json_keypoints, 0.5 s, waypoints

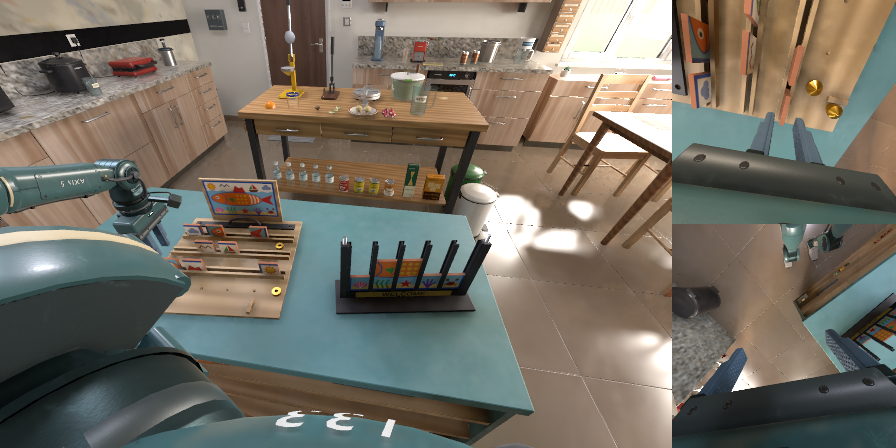R 320 -239 418, 0 0 -100, 0 100 0, 110. L 243 690 102, -1 -1 -100, -86 -51 1, 27. Base. Head 34 40. Camera 100 48 583, 63 43 -64, 56 -83 0
{"right": {"points": [320.0, -239.4, 537.8, 320.0, -304.5, 417.8, 320.0, -174.5, 417.8]}, "left": {"points": [243.5, 690.9, 221.8, 222.9, 678.2, 102.0, 263.0, 702.3, 101.7]}, "base": [0.0, 0.0, 0.000], "head": [0.599, 0.700]}

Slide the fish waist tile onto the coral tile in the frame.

{"right": {"points": [320.1, -239.5, 537.8, 320.1, -304.6, 417.8, 320.1, -174.6, 417.8]}, "left": {"points": [241.8, 688.7, 185.7, 222.3, 676.9, 65.5, 262.2, 701.3, 65.8]}, "base": [0.0, -0.1, 0.000], "head": [0.598, 0.700]}
